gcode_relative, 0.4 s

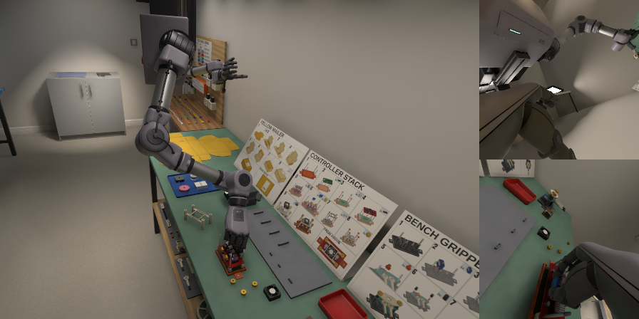R 204 -628 53, -18 -5 -98, -3 -100 6, 6, tips 17 32 125, 22 61 125, 5 45 63, -12 43 55, -28 40 51. L 359 107 497, 74 -64 18, 66 65 -39, 96, tips 15 12 123, 26 -105 124, 5 -106 125, -16 -106 122, -40 -102 103. Base. Camera 7 -1305 727, 24 87 -44, 97 -23 7

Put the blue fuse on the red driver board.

T1 G91 G1 X0.3 Y0.5 Z-6.6 A0.0 B0.0 C0.0 S0.0
T1 M100 (thumb) -2.2 -7.6 1.4
T1 M100 (index) 1.0 7.2 2.1
